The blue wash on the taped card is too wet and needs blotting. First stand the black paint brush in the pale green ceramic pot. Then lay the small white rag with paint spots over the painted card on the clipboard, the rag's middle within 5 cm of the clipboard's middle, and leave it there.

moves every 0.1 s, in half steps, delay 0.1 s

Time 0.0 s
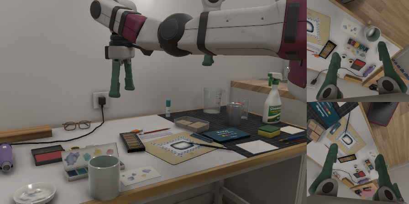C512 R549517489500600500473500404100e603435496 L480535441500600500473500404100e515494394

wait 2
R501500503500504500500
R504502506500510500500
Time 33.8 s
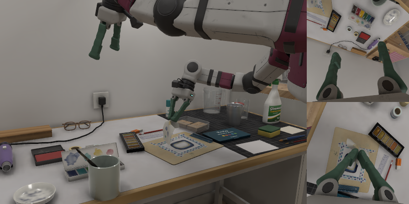C512 R521573505462587468436501577001e599535511 L467507450473592529464518408100e512484390

R500500500499500502500
hold
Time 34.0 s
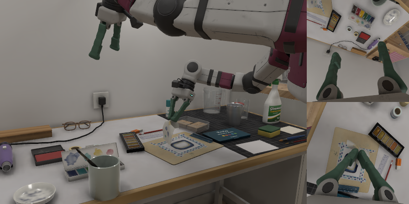C512 R521573505462587468436500577001e599535511 L467507450473592529464518408100e512484390

hold
hold
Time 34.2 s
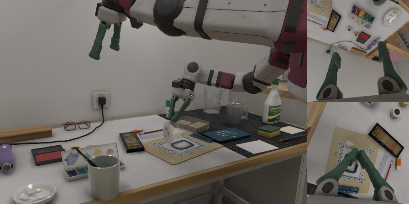C512 R521573505462587468436500577001e599535511 L467507450473592529464518408100e512484390

hold
hold
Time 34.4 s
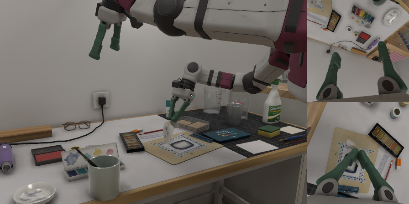C512 R521573505462587468436500577001e599535511 L467507450473592529464518408100e512484390

hold
hold
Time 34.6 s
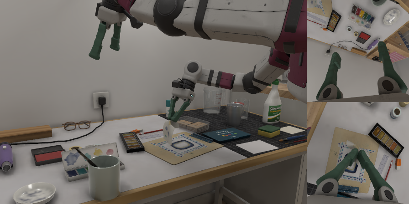C512 R521573505462587468436500577001e599535511 L467507450473592529464518408100e512484390

hold
hold
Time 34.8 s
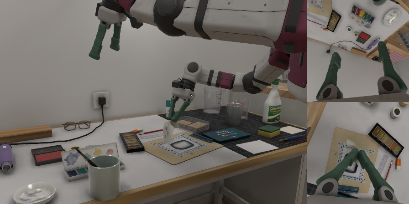C512 R521573505462587468436500577001e599535511 L467507450473592529464518408100e512484390

hold
hold
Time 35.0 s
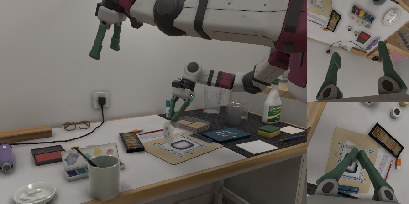C512 R521573505462587468436500577001e599535511 L467507450473592529464518408100e512484390

hold
hold
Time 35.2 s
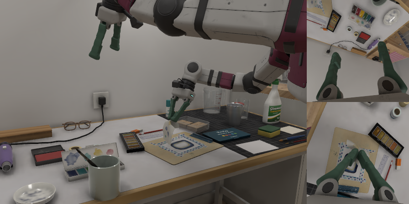C512 R521573505462587468436500577001e599535511 L467507450473592529464518408100e512484390

hold
hold
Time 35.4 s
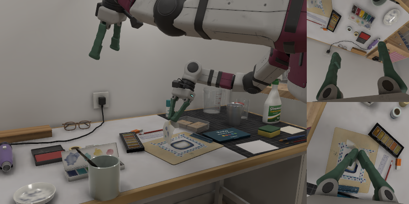C512 R521573505462587468436500577001e599535511 L467507450473592529464518408100e512484390

hold
R506506505
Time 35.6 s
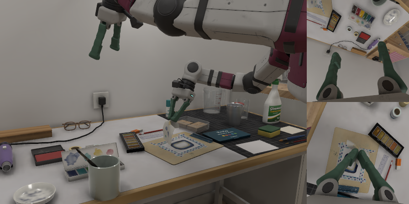C512 R521573505462587468436500577001e599535511 L467507450473592529464518408100e512484390

R515514511
R526522521
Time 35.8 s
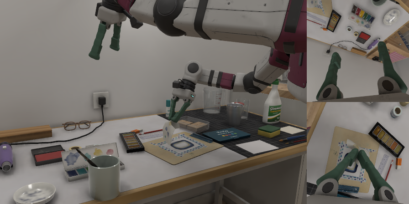C512 R522575506462587468436500577001e601535511 L467507450473592529464518408100e512484390

R534530527
R535536529
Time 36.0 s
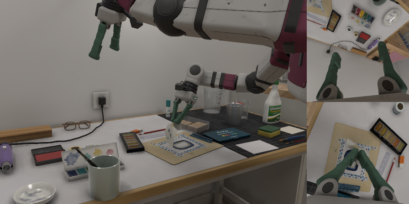C512 R526578509462587468436500577001e604535512 L467507450473592529464518408100e512484390

R535538529501500503500
R530538525
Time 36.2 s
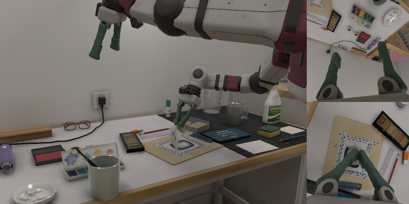C512 R529581511461587468436500577001e606535512 L467507450473592529464518408100e512484390

R526540521
R523540517
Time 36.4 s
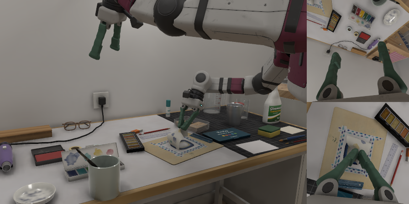C512 R533587515461586468436499577001e610536511 L467507450473592529464518408100e512484390

R521538516
R514532513
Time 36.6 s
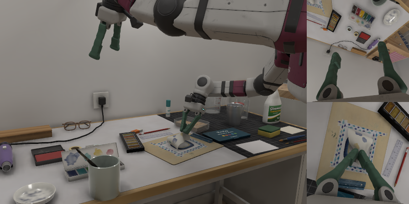C512 R535590516461586468436500577001e610536510 L467507450473592529464518408100e512484390

R509526509
R506518505
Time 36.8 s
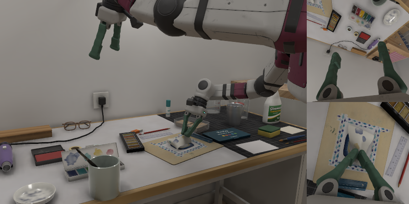C512 R536593517461586468436499577001e611538510 L467507450473592529464518408100e512484390

R505510503
hold
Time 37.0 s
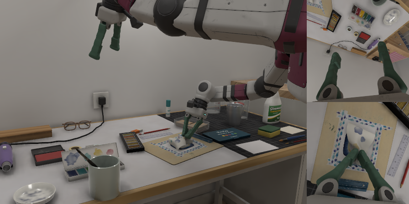C512 R537595518461586468436499577001e611538509 L467507450473592529464518408100e512484390

R500502500
hold
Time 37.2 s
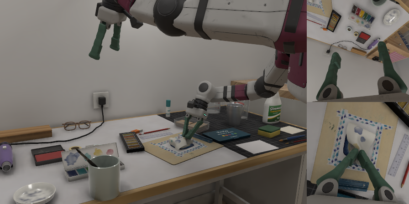C512 R537595518461586468436499577001e611538509 L467507450473592529464518408100e512484390

hold
R500498500500500500539
hold
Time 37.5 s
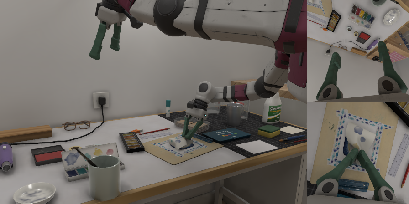C512 R537595518461586468436499577001e611538509 L467507450473592529464518408100e512484390

hold
R501500498
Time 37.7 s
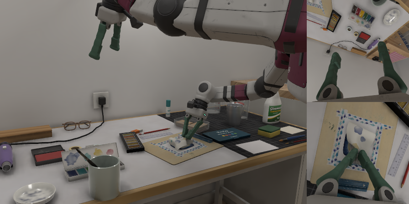C512 R537595518461586468436499577006e611538509 L467507450473592529464518408100e512484390

hold
hold
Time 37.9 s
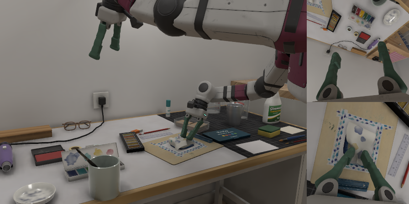C512 R537595518461586468436499577022e611538509 L467507450473592529464518408100e512484390

hold
hold
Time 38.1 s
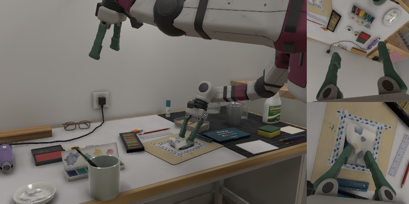C512 R537595518461586468436499577039e611538509 L467507450473592529464518408100e512484390

hold
R500494500
R500484500
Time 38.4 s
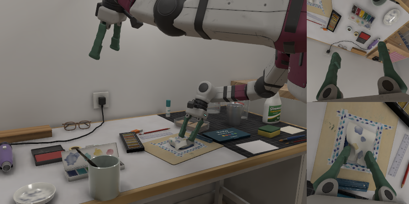C512 R537595518461586468436499577040e611538509 L467507450473592529464518408100e512484390

R502466501
R503450503
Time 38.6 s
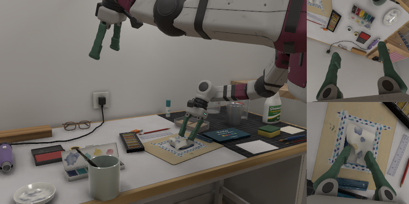C512 R537594518461586468436499577040e611538509 L467507450473592529464518408100e512484390

R509434509
R514422513
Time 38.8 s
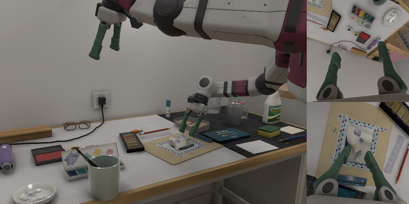C512 R537588518461586468436499577040e613535511 L467507450473592529464518408100e512484390

R516420512498498499500
R516424512499498497500
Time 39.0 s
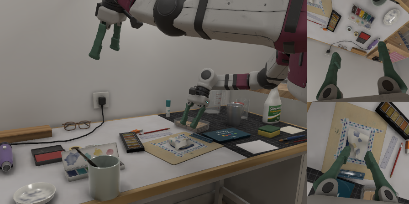C512 R539577520461586469436499577040e616526516 L467507450473592529464518408100e512484390

R511446510
R506468505
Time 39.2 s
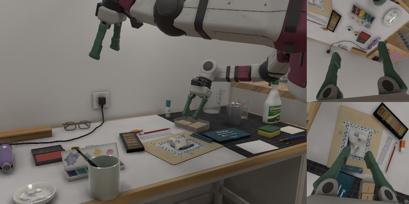C512 R541571521462587468436500577040e617522518 L467507450473592529464518408100e512484390

R504486502
hold
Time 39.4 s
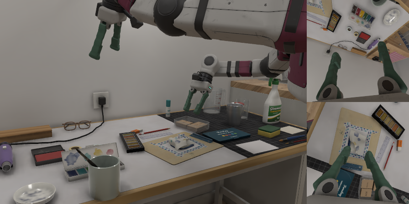C512 R541567522462587468436500577040e618519519 L467507450473592529464518408100e512484390

hold
hold
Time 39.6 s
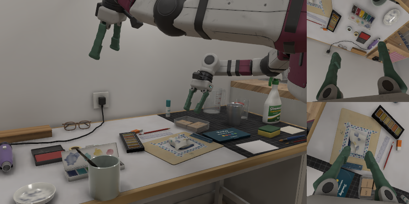C512 R542567522462587468436500577040e618519519 L467507450473592529464518408100e512484390

hold
hold
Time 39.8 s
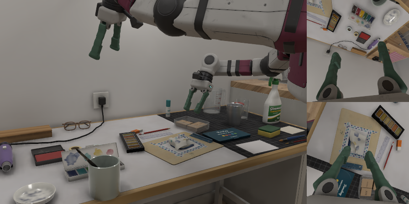C512 R542567522462587468436500577040e618519519 L467507450473592529464518408100e512484390

hold
hold
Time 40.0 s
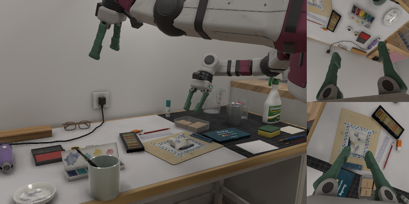C512 R542567522462587468436500577040e618519519 L467507450473592529464518408100e512484390

hold
hold
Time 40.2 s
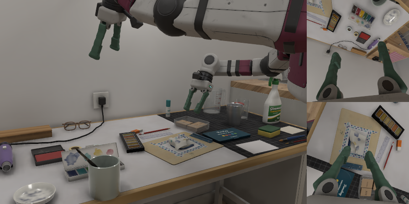C512 R542567522462587468436500577040e618519519 L467507450473592529464518408100e512484390

done
